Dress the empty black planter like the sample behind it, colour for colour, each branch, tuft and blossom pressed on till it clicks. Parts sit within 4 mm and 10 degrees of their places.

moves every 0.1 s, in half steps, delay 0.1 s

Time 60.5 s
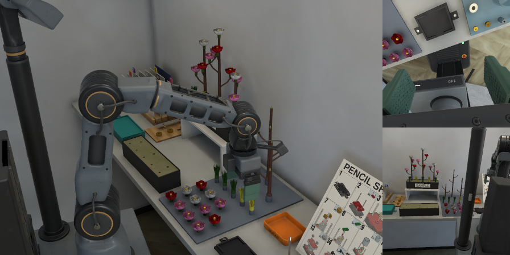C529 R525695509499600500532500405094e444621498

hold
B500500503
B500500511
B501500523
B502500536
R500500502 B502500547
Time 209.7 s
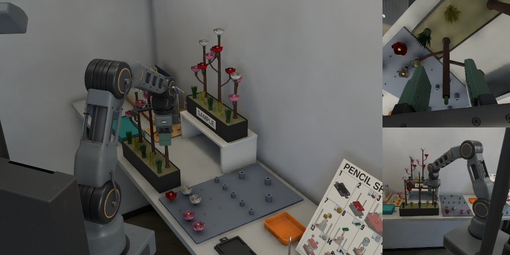C529 R469717612500600500498500600048e441628542

R502454500
R504440499500502500500
R510438492500508500500
R515448474500516500500
R521466453500524500500
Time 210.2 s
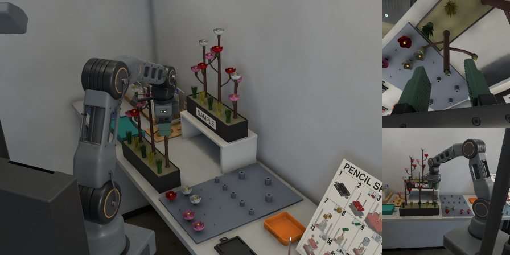C529 R471705611500600500502500600048e439626536

R530492428500538500500
R535514409500550500500
R537536401500562500500
R533552402498568500500
R530564406498574500500
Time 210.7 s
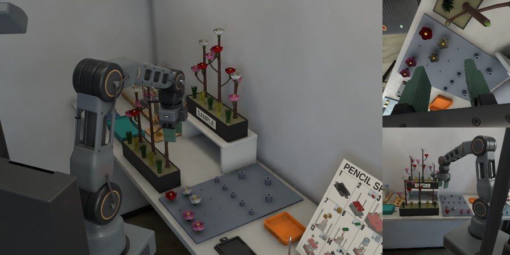C529 R478705592499600500537500593048e438622525

R527572409500576500500
R524578415500574500500
R521582421498572500500
R518586424498566500500
R517586430500558500500
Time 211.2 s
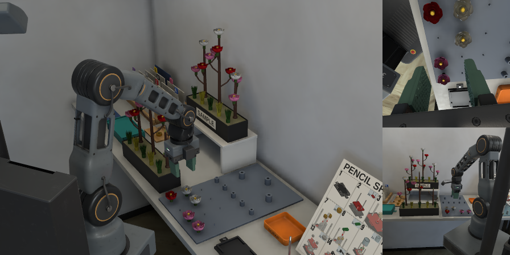C529 R485726567499600500589501545048e441622521

R513580441500544500500
R508570455498532500500
R504554470498518500500
R501538484
R501520494
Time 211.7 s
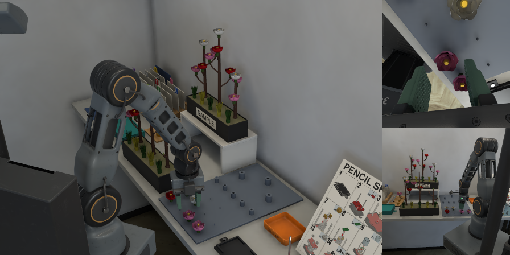C529 R488743555499600500599501515048e449625525

hold
hold
hold
R498510500
R498522500
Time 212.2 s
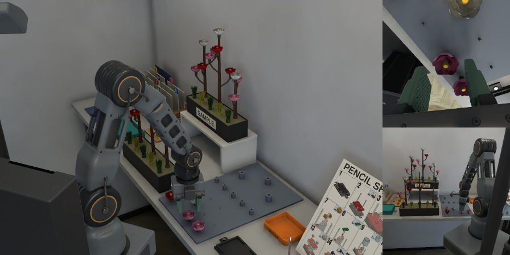C529 R488747555499600500599501515048e451626526

R498534500
R500536500
R500530500
R500520500
hold
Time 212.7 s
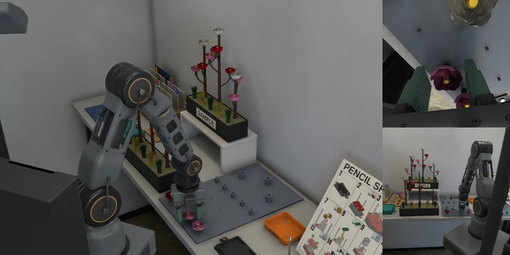C529 R487754554499600499599501515048e457629531

hold
R500500500
hold
R500500500500500500478
hold
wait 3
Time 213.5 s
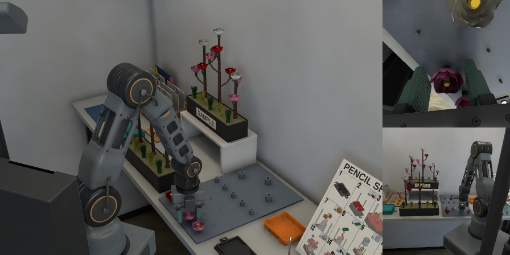C529 R487755554499600500599501515040e457629531

hold
hold
hold
R500498502
R500482502
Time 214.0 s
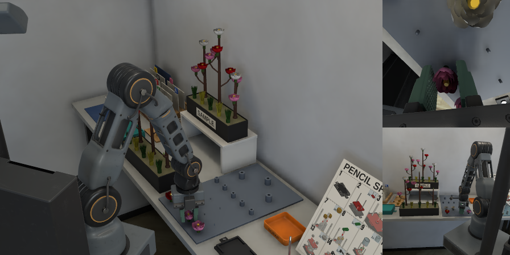C529 R487754555499600500599501515029e457629531

R499464506
R492444521
R484432540
R475428558500498500500
R471430570
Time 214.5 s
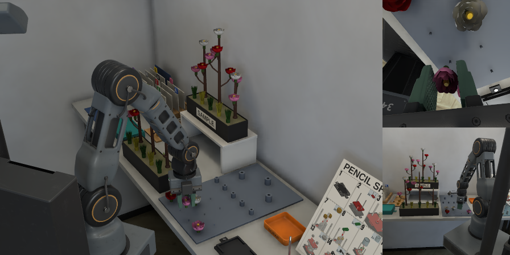C529 R485742560500600499599501515029e449625527

R467434577500498500500
R465436579500498500500
R465438581
R465440581502498502500
R466444581502496502500
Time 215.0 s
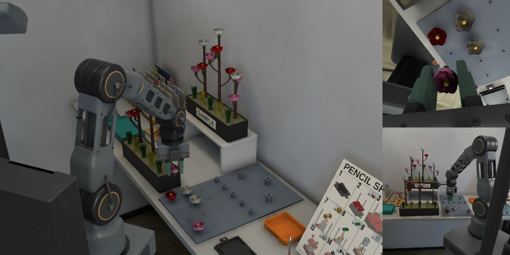C529 R475724582500600499598500517029e439623525

R467450579
R472462572500498500500
R477476559
R486494542
R491506529
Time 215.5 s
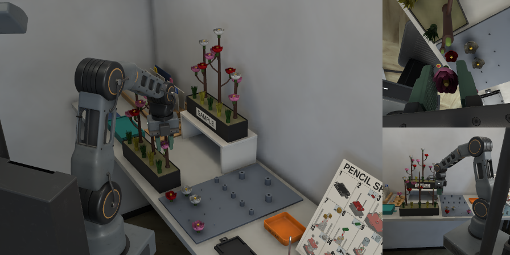C529 R469715599500600499598500519029e438624532

hold
R499504504
hold
hold
R500508500
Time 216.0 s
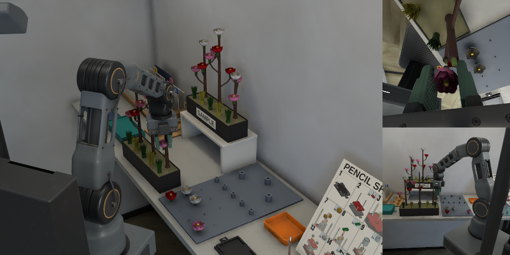C529 R468716601500600499598500519029e439625533

R498518500
R500520500
R500516500
R500514500
R500518500
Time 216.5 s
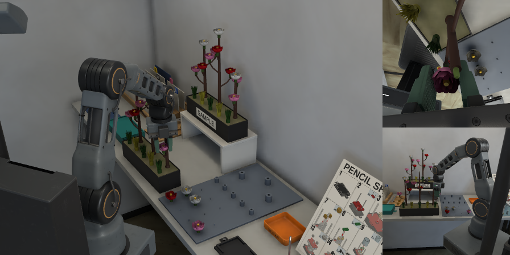C529 R468720601500600499598500519032e439625535

R500524500
R500528502
R500528502500500500491
R500518500
R500508500
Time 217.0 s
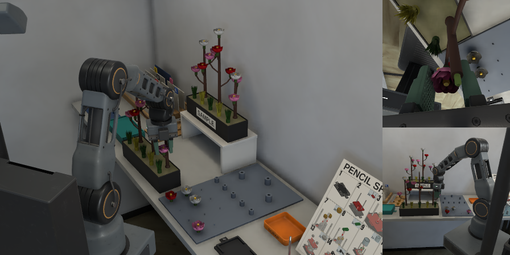C529 R468721601500600500598500519035e439626535

R500498500
R500496500
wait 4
R500500500
hold
hold
hold
R500500500500500500513
hold
hold
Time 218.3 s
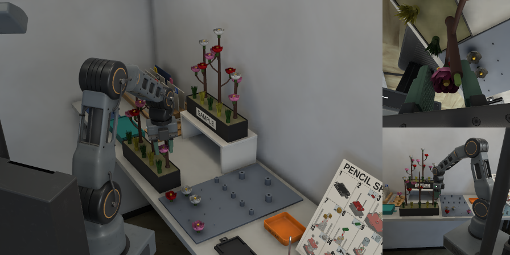C529 R468721601500600500598500519035e439625535

hold
hold
hold
R500492500
R500472500
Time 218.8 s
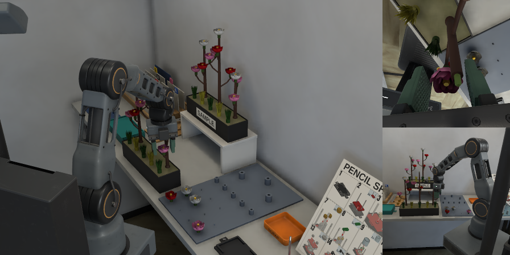C529 R468721601500600500598500519048e439625535

R502456498
R504454491500502500500
R509466475
R517482454500506500500
R525502433500510500500
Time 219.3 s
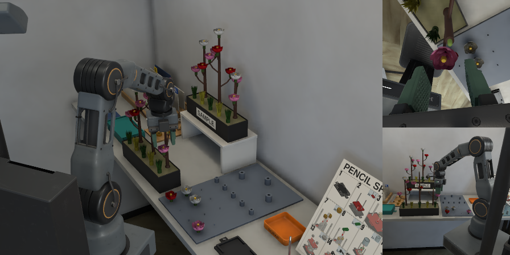C529 R469712598500600500598500518048e437624530

R532522418498514500500
R535536411498516500500
R537546409500518500500
R539550410500520500500
R539554414500522500500
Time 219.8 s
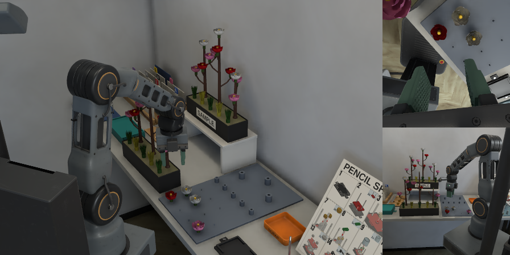C529 R478719576500600500600500504048e436621520

R540554416500520500500
R540556416498520500500
R542556416498518500500
R541556420498516500500
R538552426500514500500
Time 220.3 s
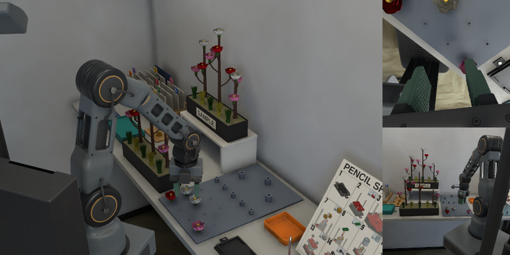C529 R489735552499600500599501485048e443622519

R532550439
R525546456498504498500
R517538473498502498500
R508526487
R503512494
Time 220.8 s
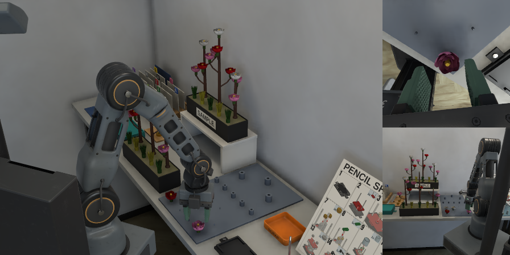C529 R495746542499600500598501480048e452625521

hold
hold
R500512502
R499524504
R500534502
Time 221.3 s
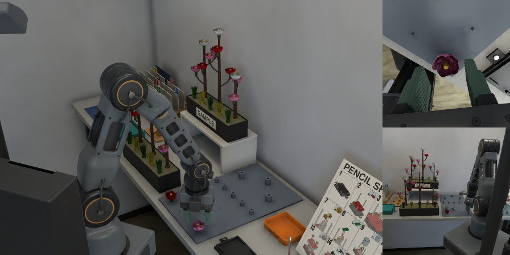C529 R495748542499600500598500481048e455626522

R502534500
R500530500
R500520500
R500510500
hold
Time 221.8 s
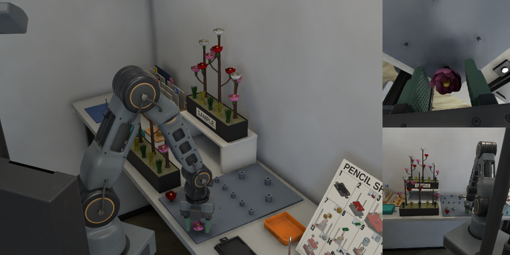C529 R495755542499600500598500481048e460629525

hold
hold
R500500500500500500478
hold
hold
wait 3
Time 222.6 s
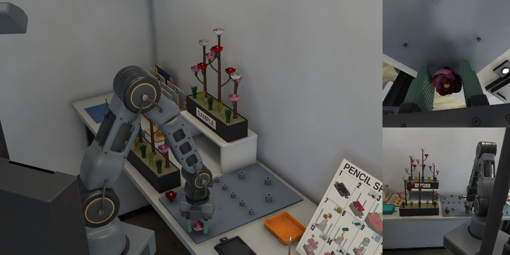C529 R495755542500600500598500481036e461629525

R500488502
R499470504
R495448513
R490430533500500500497
R484418554
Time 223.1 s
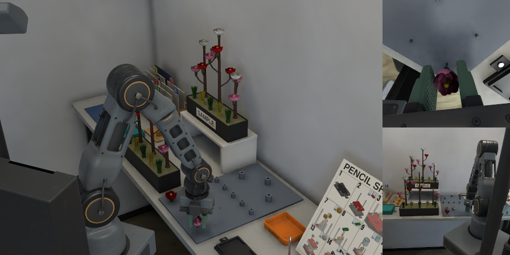C529 R494747544500600500598500480029e452625522

R481416570
R481420578
R482424584500498502500
R483426588
R483430590502498500500
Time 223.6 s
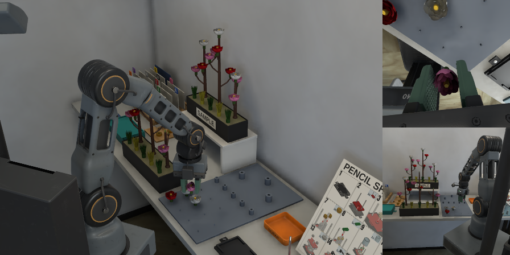C529 R490726563500600499598500481029e440622520

R483434592502498500500
R484436595
R484440599500498500500
R481444600
R477452601
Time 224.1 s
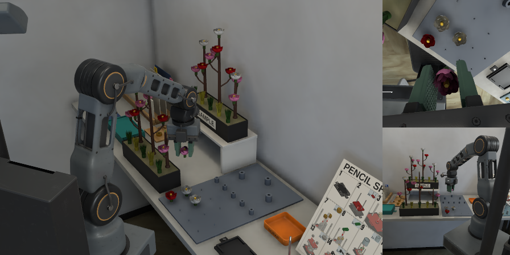C529 R486711585500600499598500483029e440623524

R475460603502498502500
R470472604
R464486603
R460504592
R462524574
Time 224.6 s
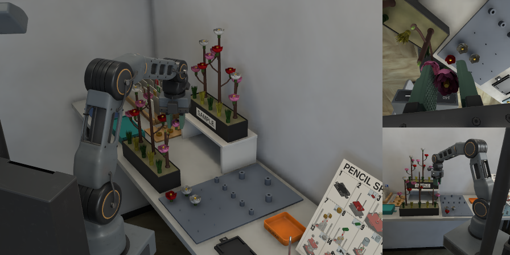C529 R477702614499600499599501484029e443629542

R470534549
R483534525
R492524509
R498512502
R498504500500498500500
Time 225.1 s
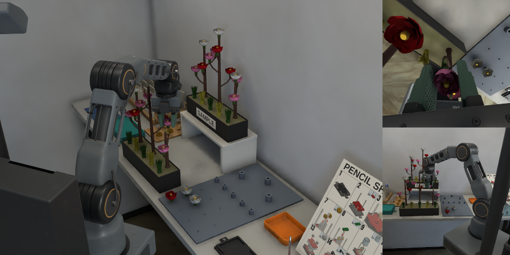C529 R472709623499600500599501484031e443632548

hold
hold
R500510500
R500518500
R500522500
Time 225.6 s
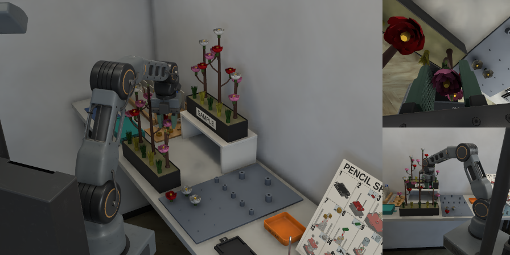C529 R471710623499600500599501484035e443632548

R500518500
R500514500
R500518500
R500524500
R500526500
